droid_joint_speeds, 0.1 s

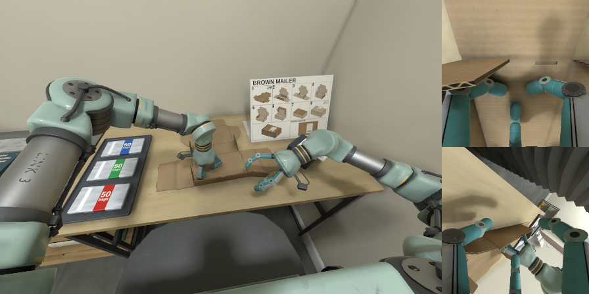R joints 41 67 -49 119 -82 71 100, 371 -175 82, -6 82 -57, -4 57 82, 89, tips 0 -52 147, 46 26 146, -46 26 146. L joints 101 6 -123 91 -98 69 94, 488 1 -1, 2 0 -100, 83 56 2, 34, tips 0 28 129, 20 -12 129, -20 -12 129. Torso joints 296. Base. Camera 103 -12 533, 69 -9 -72, -13 -99 0

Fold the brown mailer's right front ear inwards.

[-0.08, -0.07, -0.06, -0.14, -0.04, -0.04, -0.14, 0.38, 0.000, 0.000, 0.000, 0.000, 0.000, 0.000, 0.000, 0.000, 0.000, 0.00, 0.00, 0.00, 0.00, 0.00, 0.00, 0.00, 0.70, 0.000, 0.000, 0.000, 0.000, 0.000, 0.000, 0.000, 0.000, 0.000, 0.000, 0.000, 0.000, 0.00]
